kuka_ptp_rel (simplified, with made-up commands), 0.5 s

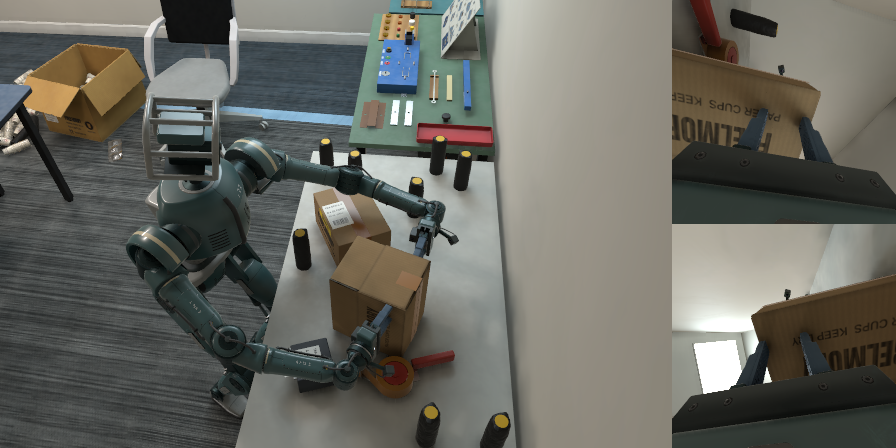R joints 73 16 -80 39 -10 65 -10, 630 6 232, 4 100 0, 0 0 -100, 45. L joints 63 36 -52 40 -29 83 -4, 618 218 230, 15 -99 0, 0 0 100, 45. Torso joints 352. Base. Camera 977 -752 1496, -37 57 -73, 86 51 -4

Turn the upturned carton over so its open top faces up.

R: PTP_REL {A1 -0.10, A2 2.34, A3 0.47, A4 -0.24, A5 -0.19, A6 2.61, A7 0.06}
R: GRIP(44.9)
L: PTP_REL {A1 1.30, A2 0.31, A3 0.21, A4 -5.10, A5 -0.02, A6 4.79, A7 -1.08}
L: GRIP(44.9)
